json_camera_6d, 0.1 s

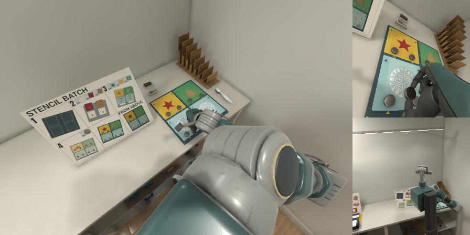R 71 38 710, 0 54 84, -25 -81 52, 15, tips 16 23 107, 18 61 108, 6 45 65, -10 43 58, -22 41 52. Base. Head -49 57. Camera 673, 0 -54 -84
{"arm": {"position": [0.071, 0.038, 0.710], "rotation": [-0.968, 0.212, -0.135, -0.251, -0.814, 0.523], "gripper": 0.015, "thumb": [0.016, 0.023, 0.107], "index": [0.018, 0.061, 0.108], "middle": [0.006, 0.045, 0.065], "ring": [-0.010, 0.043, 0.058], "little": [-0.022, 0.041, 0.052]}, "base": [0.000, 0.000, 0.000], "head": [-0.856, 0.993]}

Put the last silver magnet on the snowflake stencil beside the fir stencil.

{"arm": {"position": [0.125, 0.007, 0.729], "rotation": [-0.998, 0.050, -0.022, -0.054, -0.842, 0.537], "gripper": 0.000, "thumb": [0.016, 0.024, 0.106], "index": [0.019, 0.057, 0.106], "middle": [0.006, 0.045, 0.065], "ring": [-0.010, 0.043, 0.057], "little": [-0.022, 0.041, 0.052]}, "base": [0.000, 0.000, 0.000], "head": [-0.857, 0.993]}
